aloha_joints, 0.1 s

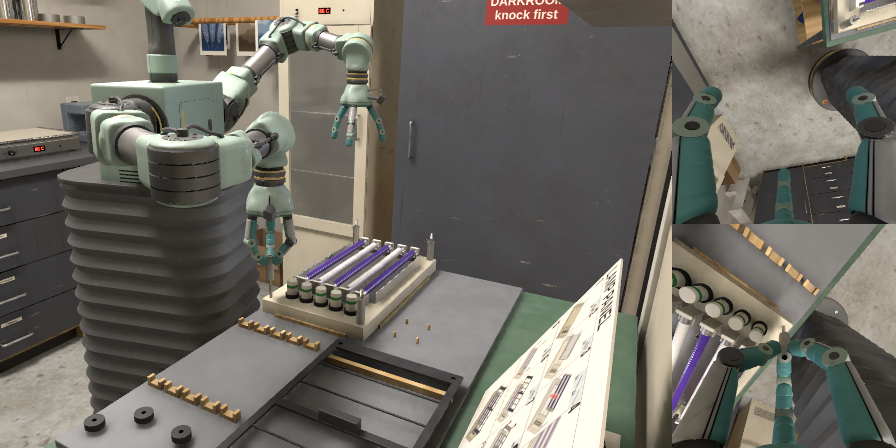R joints 88 45 -88 138 -128 114 65, 340 -183 979, 0 -3 -100, -98 17 0, 10, tips 0 -13 146, 12 7 146, -11 6 146. L joints -20 126 24 112 -86 93 -85, 394 377 1141, 0 0 -100, 0 -100 0, 142, tips 0 82 147, 71 -41 147, -71 -41 147. Torso joints 394. Base. Camera 685 -1093 1359, -22 93 -30, 97 23 2
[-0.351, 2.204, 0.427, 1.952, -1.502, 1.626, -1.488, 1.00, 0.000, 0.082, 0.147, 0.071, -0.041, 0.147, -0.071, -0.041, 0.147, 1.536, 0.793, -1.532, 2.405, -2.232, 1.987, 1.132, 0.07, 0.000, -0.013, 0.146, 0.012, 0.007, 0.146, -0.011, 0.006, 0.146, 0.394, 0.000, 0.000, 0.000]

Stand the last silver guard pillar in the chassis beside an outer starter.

[-0.351, 2.204, 0.426, 1.952, -1.502, 1.627, -1.488, 1.00, 0.000, 0.082, 0.147, 0.071, -0.041, 0.147, -0.071, -0.041, 0.147, 1.522, 0.793, -1.541, 2.405, -2.247, 1.978, 1.136, 0.00, 0.001, -0.004, 0.142, -0.001, -0.001, 0.139, 0.000, 0.001, 0.140, 0.394, 0.000, 0.000, -0.001]
